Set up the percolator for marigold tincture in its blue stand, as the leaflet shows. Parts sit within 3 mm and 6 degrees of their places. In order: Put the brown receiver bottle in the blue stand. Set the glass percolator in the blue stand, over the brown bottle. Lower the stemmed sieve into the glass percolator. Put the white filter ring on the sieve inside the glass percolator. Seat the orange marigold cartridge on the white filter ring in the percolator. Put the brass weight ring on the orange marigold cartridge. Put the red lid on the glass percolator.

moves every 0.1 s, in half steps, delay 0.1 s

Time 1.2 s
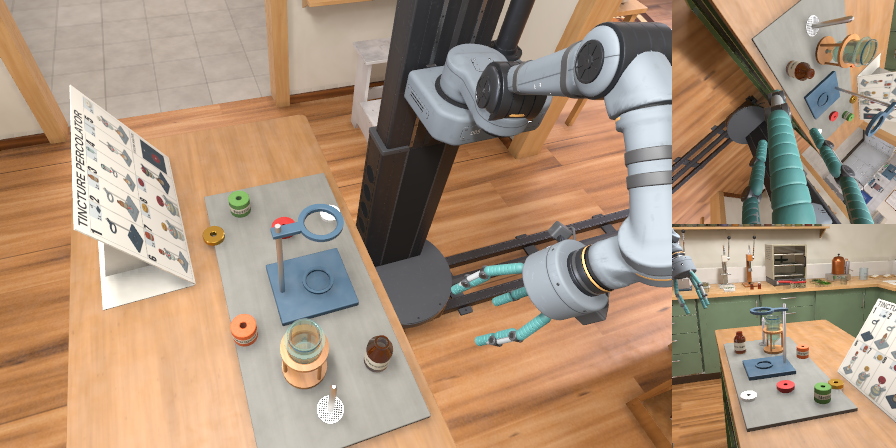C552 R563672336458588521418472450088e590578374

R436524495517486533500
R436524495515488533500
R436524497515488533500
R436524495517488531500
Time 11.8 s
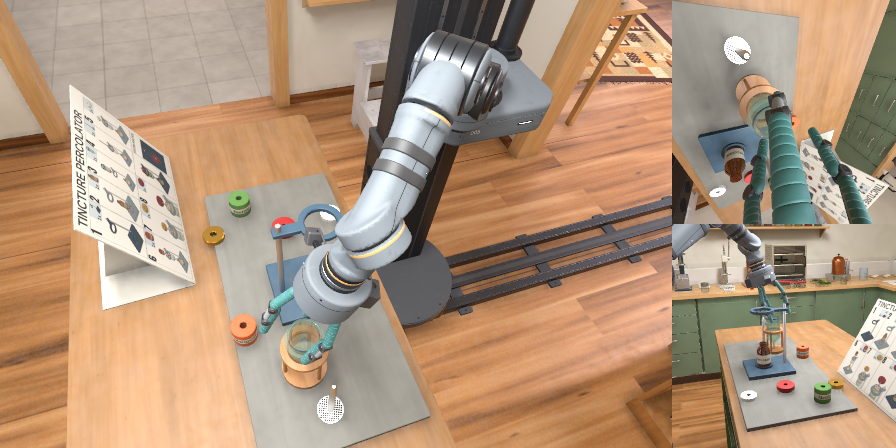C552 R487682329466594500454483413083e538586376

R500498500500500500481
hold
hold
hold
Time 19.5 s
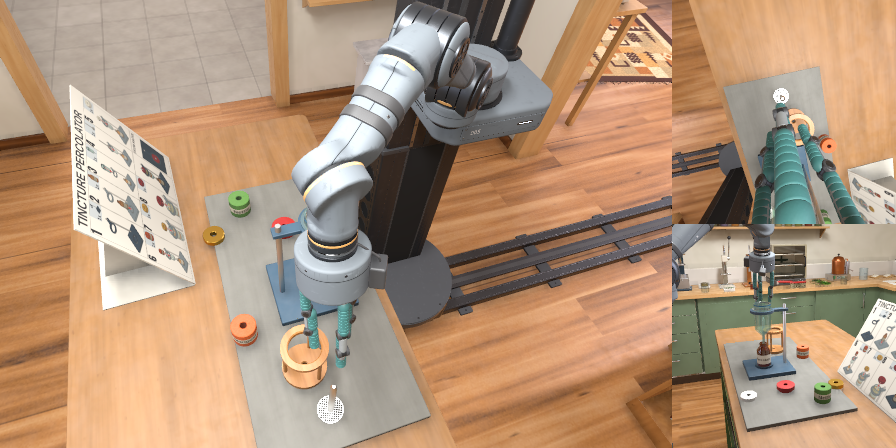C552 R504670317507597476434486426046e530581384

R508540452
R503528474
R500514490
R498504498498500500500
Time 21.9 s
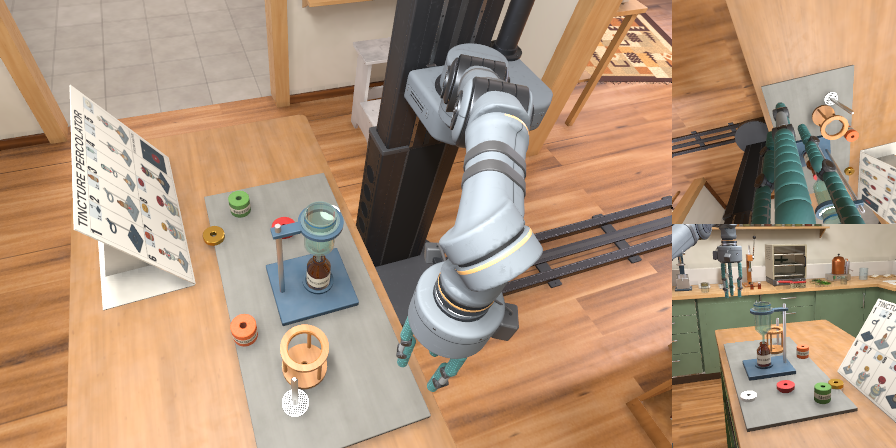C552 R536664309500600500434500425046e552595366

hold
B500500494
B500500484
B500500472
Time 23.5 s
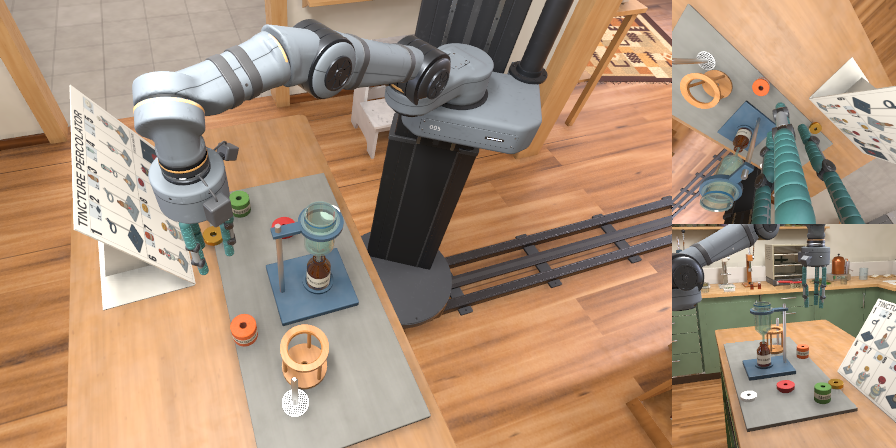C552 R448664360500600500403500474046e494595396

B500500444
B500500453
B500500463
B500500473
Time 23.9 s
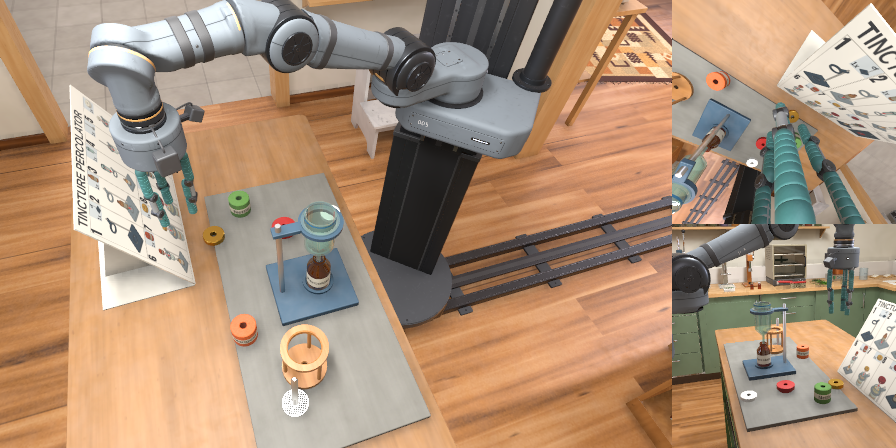C552 R430664382500600500400500491046e481595411

B500500484
hold
hold
R508502490500500500500 B500500500
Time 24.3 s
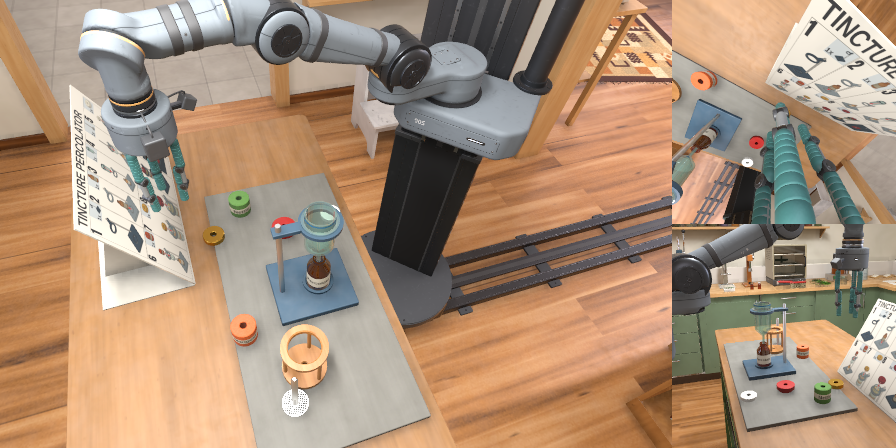C552 R426664388500600500400500495046e477595417

R517504481
R531504463498498500500
R546508446496496502500
R559510432494492502500
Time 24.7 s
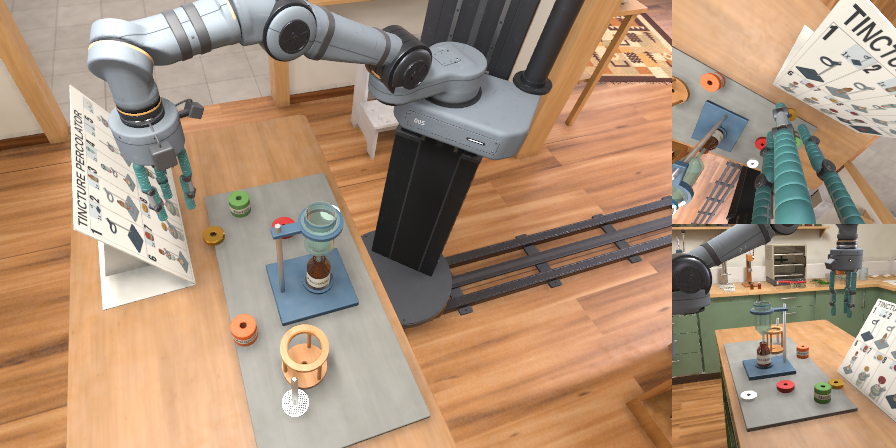C552 R431665382500600499400500494046e480593415

R565510424492490502500
R565510422490488504500
R565510422490488504500
R565510420490486504500
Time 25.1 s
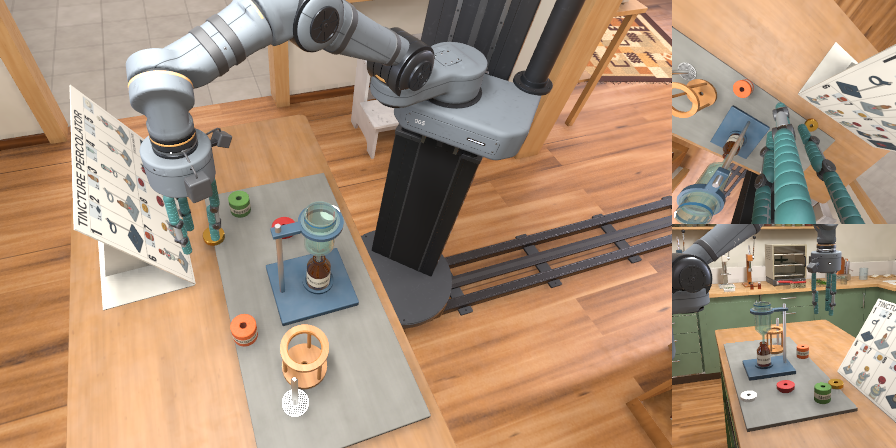C552 R444667366498600493401497486046e489585409

R565510420488486504500
R567512421488486502500
R565512422488486502500
R565510422488486504500
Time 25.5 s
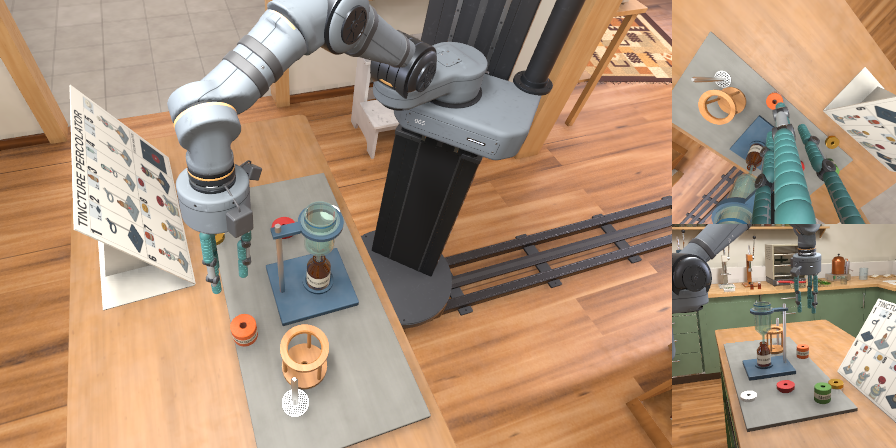C552 R459670348497599485403494476046e498582403

R567510423488486504500
R567510423488486502500
R565512422488486502500
R565512422490488504500
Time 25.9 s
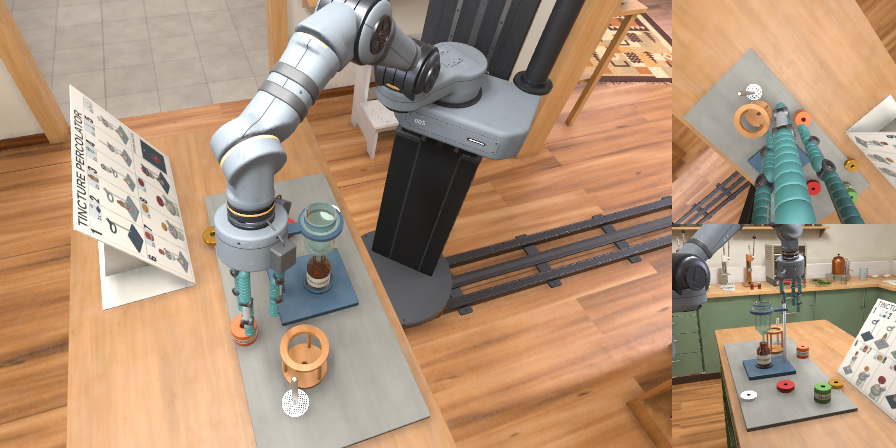C552 R473672330497597476406489466046e506582396

R565512424492490502500
R559516430494494502500
R548520442494496502500
R531522463
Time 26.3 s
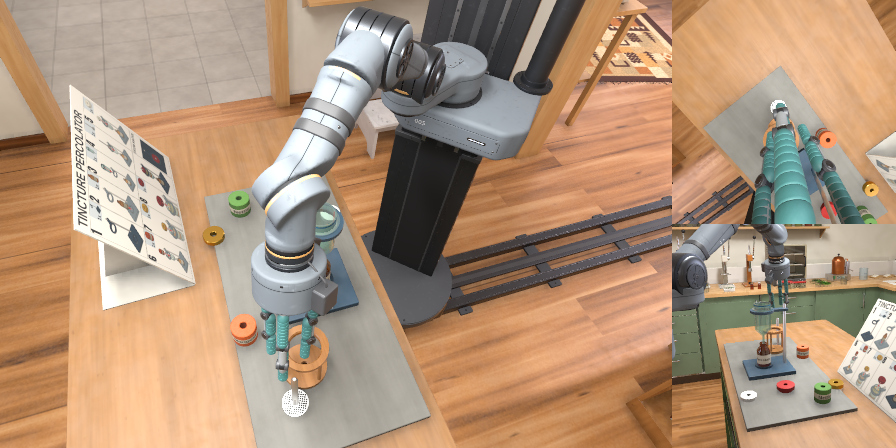C552 R487676314497596471409485461046e513585387

R513518482
R502510494
hold
hold
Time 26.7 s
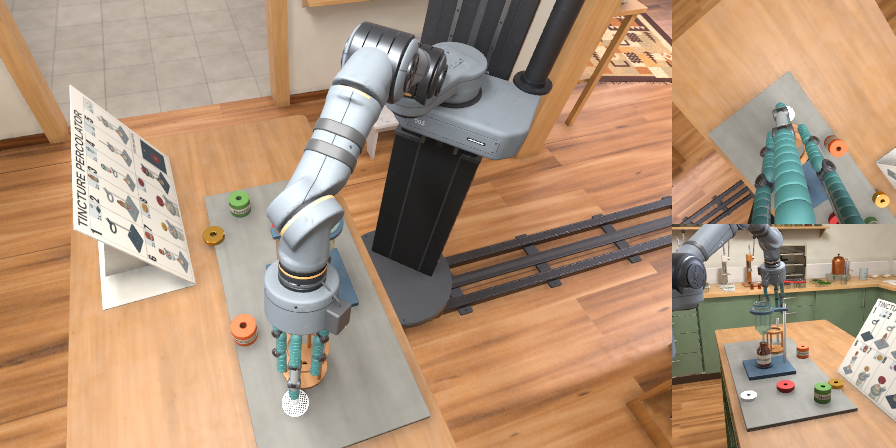C552 R490679310497595469409485461046e515588383

hold
hold
R498510500
R496522500
R494538500
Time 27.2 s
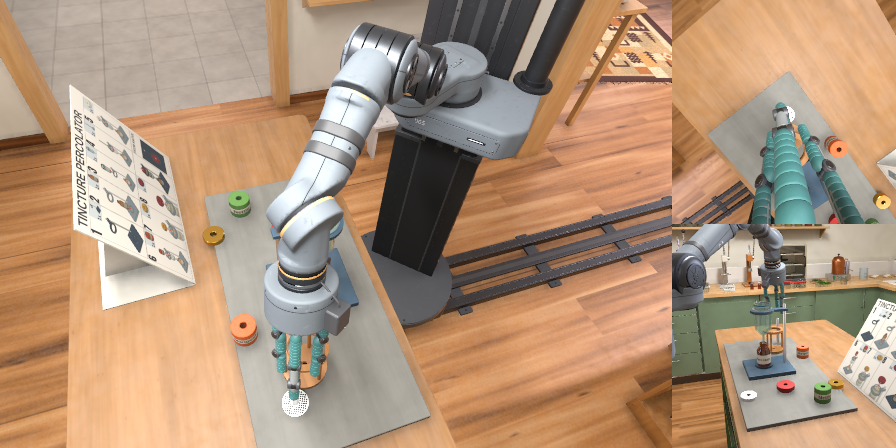C552 R489680310497595469409485461046e515588383

R492544500
R494544500
R498538500500500500482
R500528500
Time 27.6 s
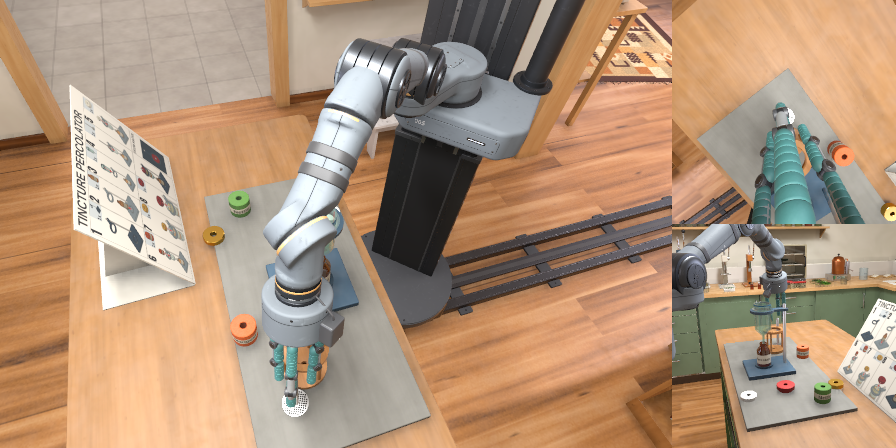C552 R488690310497595470409485461046e513593381

R500518500
hold
R500502500
hold
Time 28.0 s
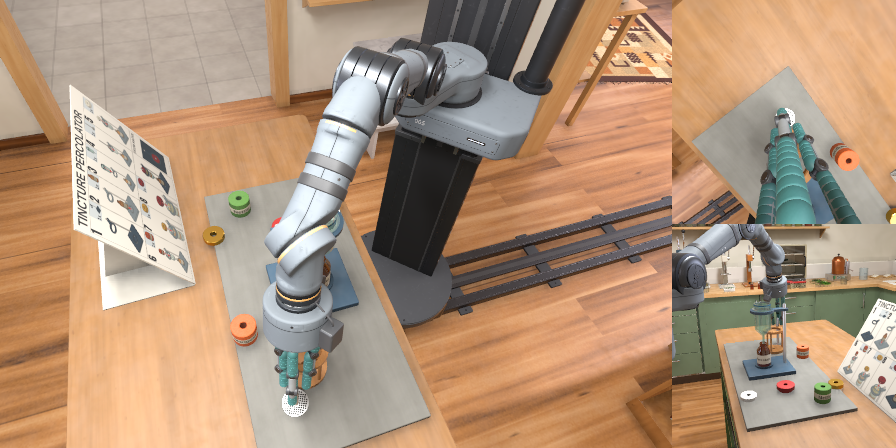C552 R488693311497595470409485461028e513595380

R500500500500500500482
hold
hold
hold
hold
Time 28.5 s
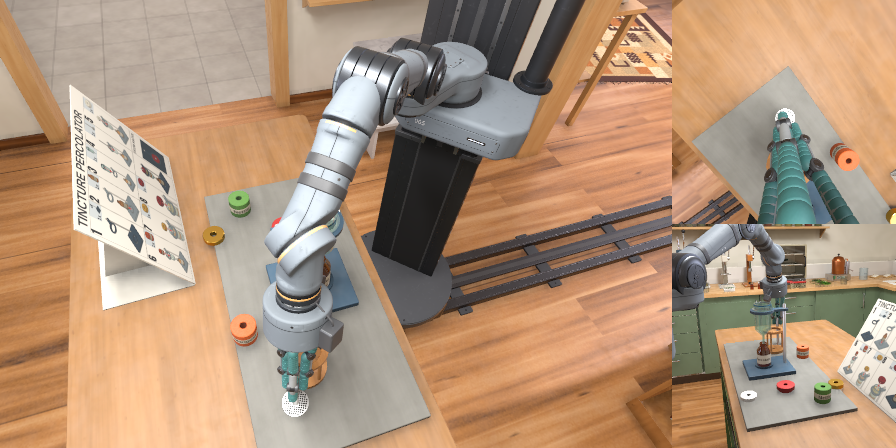C552 R488693311497595470409485461016e513595380

hold
hold
hold
R500488500
R502474498
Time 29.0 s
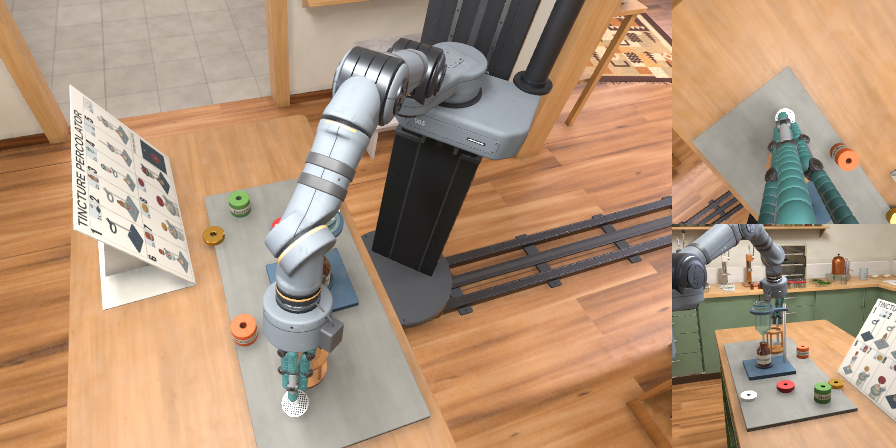C552 R488693311497595470409485461015e513595380

R510460488
R517450479
R521438475
R521428475
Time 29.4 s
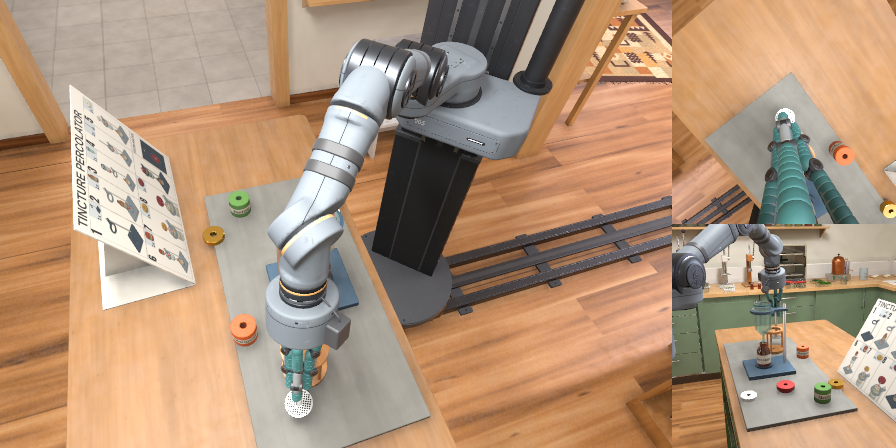C552 R491683307497595470409485461015e515593380

R515414483
R508400490
R504394496
R504394498
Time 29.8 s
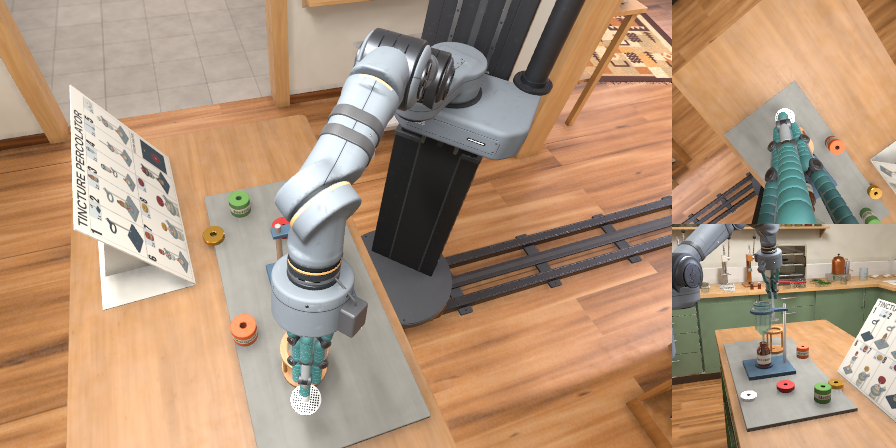C552 R493663304497595469409485461015e519588380

R502398510
R501402526
R502412550
R503426572
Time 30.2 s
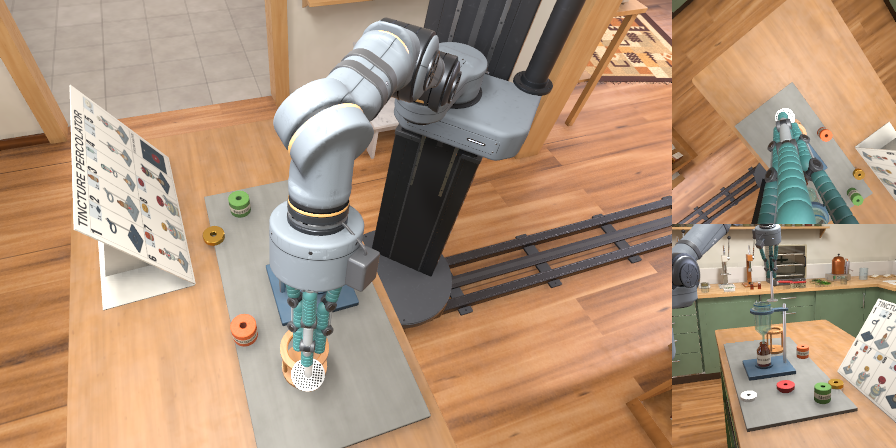C552 R494641307497595469409484461015e521585381

R504444590
R504462602
R504478606
R504488608
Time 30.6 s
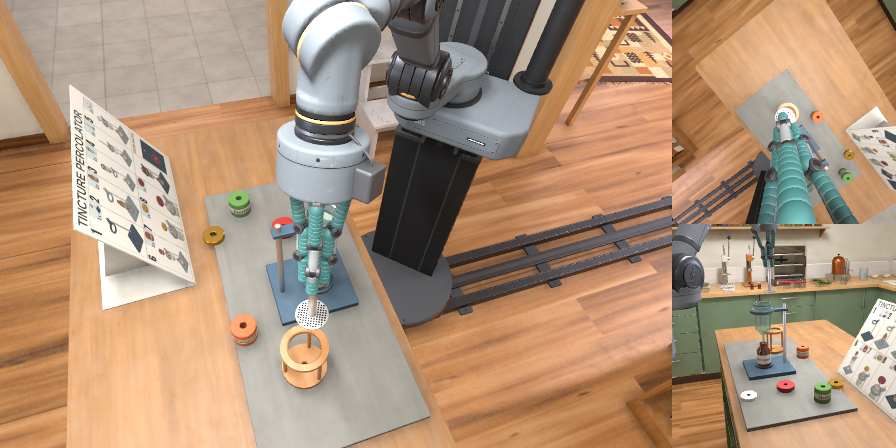C552 R495629327497595469409484461015e524568400

R504496608
R504500608
R504502608
R504502606
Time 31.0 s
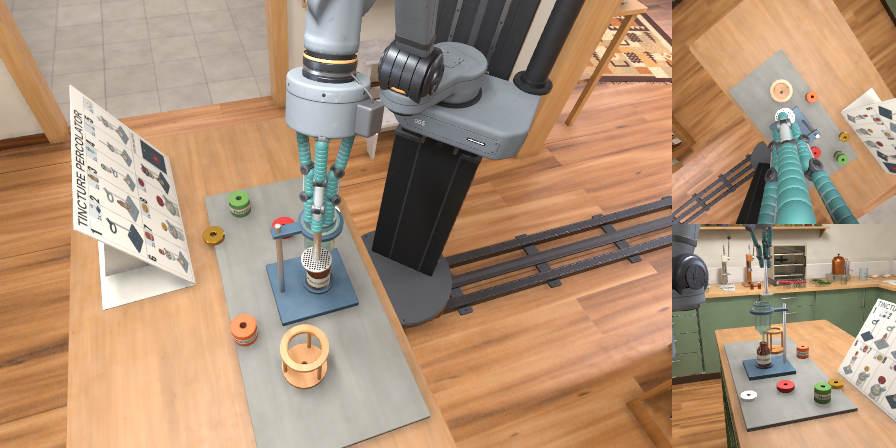C552 R496628351497595468409484461015e528558422

R504502598
R503502586
R502502562
R501502538
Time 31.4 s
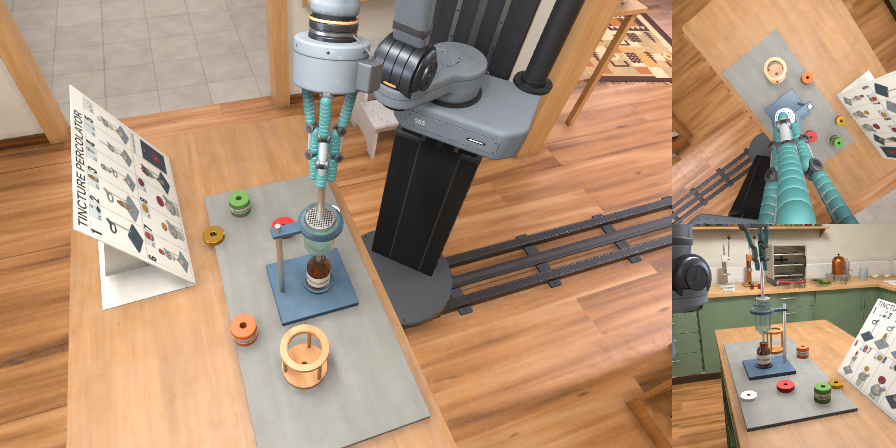C552 R497628371497595469409484461015e534554441

R501504516
hold
hold
hold
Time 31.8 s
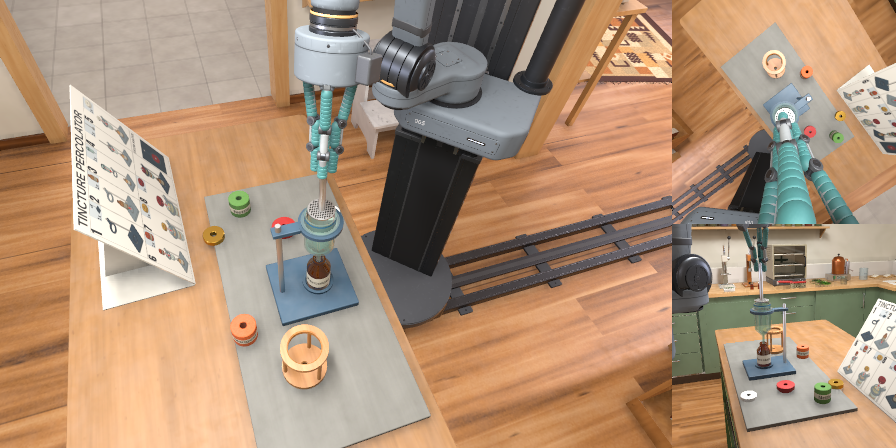C552 R497629374497595470409485461015e535554444

hold
R498506500502500500500
R498514498
R500522498
R500530500
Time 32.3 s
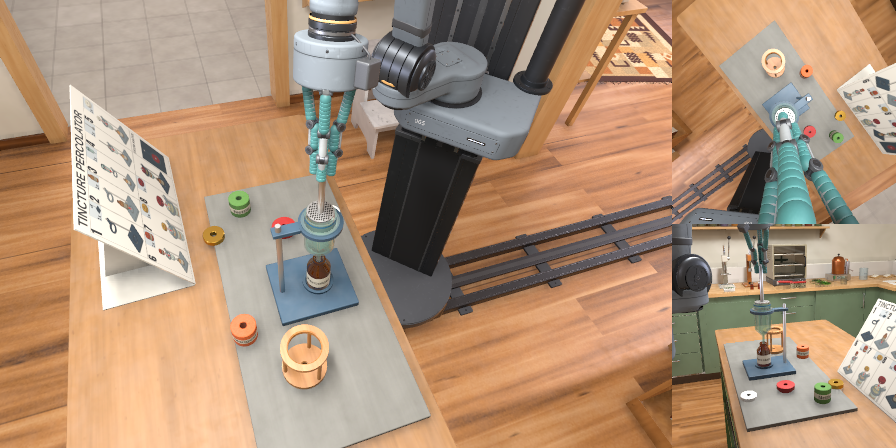C552 R497631374497596471409485460015e534554443

R500542500
R500554500
R500560500
R500560500
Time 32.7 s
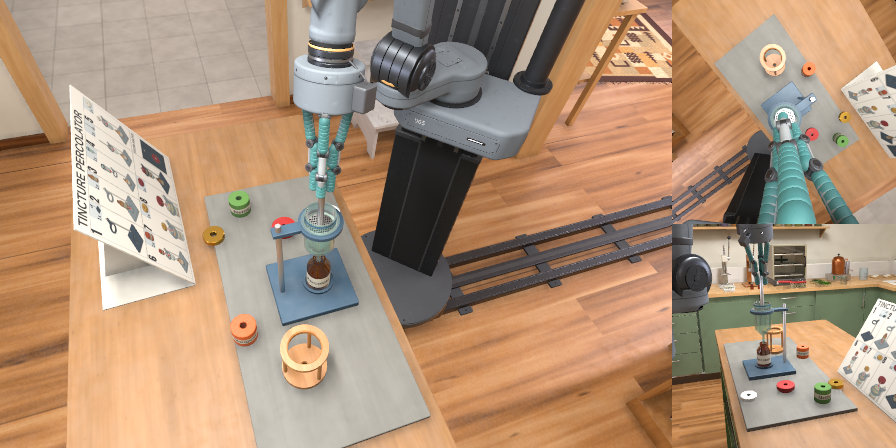C552 R497641374498596471409485460015e533554442

R500548500
R500534500
R500524502
R500518500
